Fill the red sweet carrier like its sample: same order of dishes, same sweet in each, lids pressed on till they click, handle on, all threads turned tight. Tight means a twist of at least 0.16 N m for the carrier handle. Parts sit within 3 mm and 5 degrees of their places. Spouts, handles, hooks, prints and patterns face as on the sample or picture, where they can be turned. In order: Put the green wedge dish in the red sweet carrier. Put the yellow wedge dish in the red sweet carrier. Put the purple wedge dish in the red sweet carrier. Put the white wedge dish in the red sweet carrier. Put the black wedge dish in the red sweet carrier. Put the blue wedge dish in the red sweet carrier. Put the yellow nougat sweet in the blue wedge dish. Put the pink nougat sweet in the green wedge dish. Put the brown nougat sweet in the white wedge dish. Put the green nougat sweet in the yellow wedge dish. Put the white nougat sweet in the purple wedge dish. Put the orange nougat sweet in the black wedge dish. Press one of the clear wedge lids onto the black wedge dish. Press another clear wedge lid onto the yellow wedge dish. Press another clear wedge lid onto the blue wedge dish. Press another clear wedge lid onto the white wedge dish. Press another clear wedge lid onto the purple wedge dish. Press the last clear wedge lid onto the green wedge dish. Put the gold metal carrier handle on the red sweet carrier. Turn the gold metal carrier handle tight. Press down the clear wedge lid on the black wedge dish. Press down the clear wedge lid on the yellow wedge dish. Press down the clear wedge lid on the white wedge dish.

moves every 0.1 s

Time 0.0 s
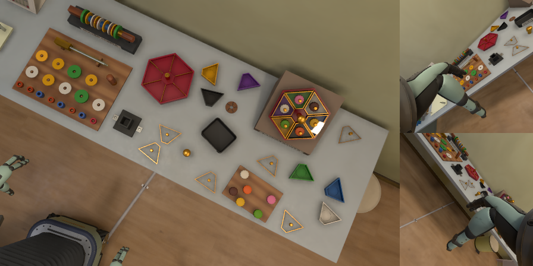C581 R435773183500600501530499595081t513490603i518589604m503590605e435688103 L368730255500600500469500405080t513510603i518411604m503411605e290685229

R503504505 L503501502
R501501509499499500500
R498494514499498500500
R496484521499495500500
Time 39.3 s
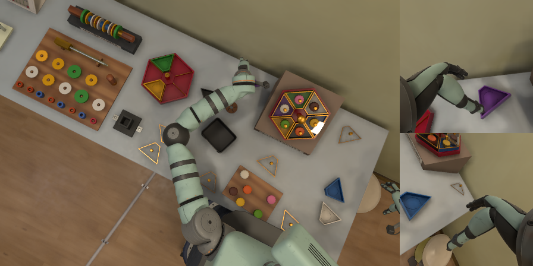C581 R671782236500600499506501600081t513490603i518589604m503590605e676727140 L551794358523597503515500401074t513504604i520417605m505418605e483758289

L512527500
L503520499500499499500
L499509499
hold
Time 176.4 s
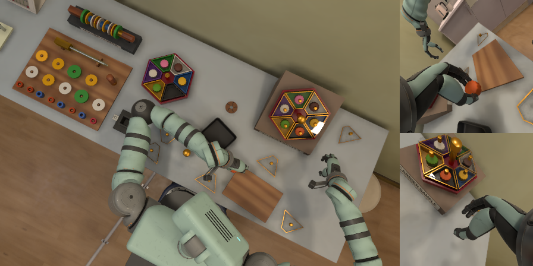C581 R618788266500600500537500593037t513515604i520563605m505564605e620728171 L533790267500600500402500519028t513483604i520441605m506442605e450762311

L461500548500482501500
L461500548500482501500t499493499m500503499
L460500548501482501500
L460500548501482501500
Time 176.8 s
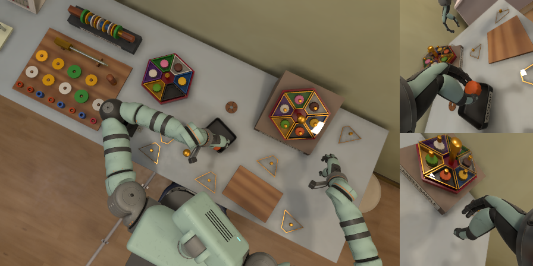C581 R619788265500600500537500593037t513515604i520563605m505564605e620728171 L517790289500600500400500491029t512483604i520441605m506442605e424758309

L461500548500483500500
L461500548500483500500
L461499547500482501500
L462499547501482501500
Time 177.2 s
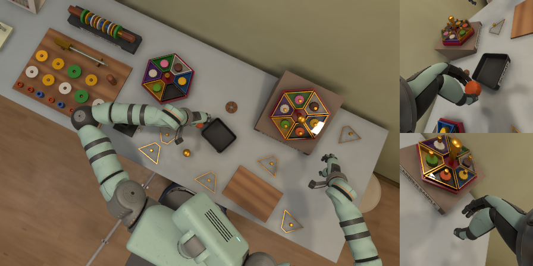C581 R618788266500600500537500593037t513515604i520563605m505564605e620728171 L500791310500600499406500465028t512483604i520441605m506442605e404752301

L462499547501483500500
L462499547500483500500
L462499547500482501500
L463502545501483501500
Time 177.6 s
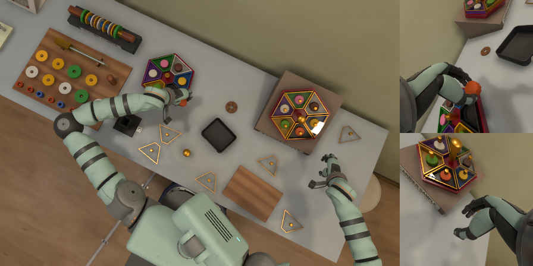C581 R618788266500600500537500593037t513515604i520563605m505564605e620728171 L484791332500600499419499442028t512483604i520441605m506442605e395746294

L469513537501486500500
L478524527501490500500
L488525514501494501500
L496520504
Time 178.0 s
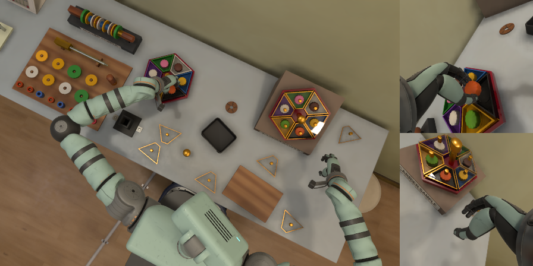C581 R618788266500600500537500593037t513515604i520563605m505564605e620728171 L474799344500600499429499430028t512483604i520441605m506442605e392748292

L500510499
hold
Lt501492499i500503499
L500499499
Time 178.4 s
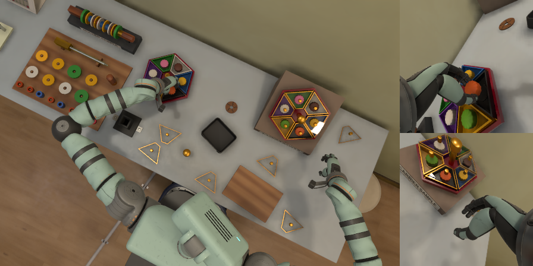C581 R618788266500600500537500593037t513515604i520563605m505564605e620728171 L474802344499600500429499429028t512482605i520441605m506442605e393749293

hold
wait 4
L500498499
hold
hold
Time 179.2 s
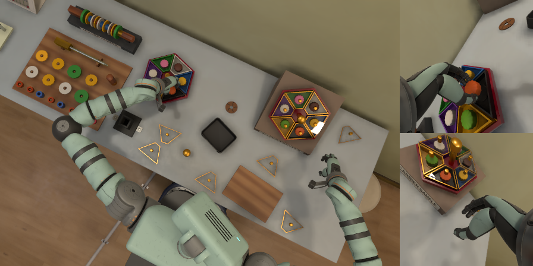C581 R618788266500600500537500593037t513515604i520563605m505564605e620728171 L474802345499600500429499429028t512482605i520441605m506442605e393750293

L499502499
L499506499500500499500
L499509499
L499510500
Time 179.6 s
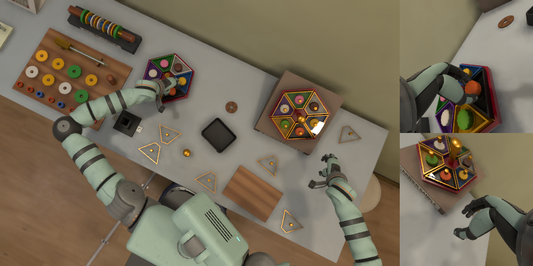C581 R618788266500600500537500593037t513515604i520563605m505564605e620728171 L474806345500600500429500429028t512482605i520441605m506441605e393751293

L500509500
L500507499
L499504498t502493499m499504499
hold
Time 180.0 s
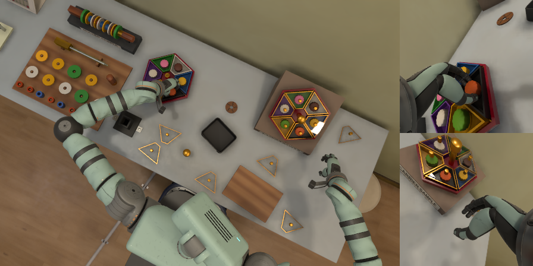C581 R618787265500600500537500593037t513515604i520563605m505564605e620728171 L474809344500600500429500429028t513482605i520441605m505442605e393753293

hold
hold
L500499500
L500498500t500494499i500502500m500501500
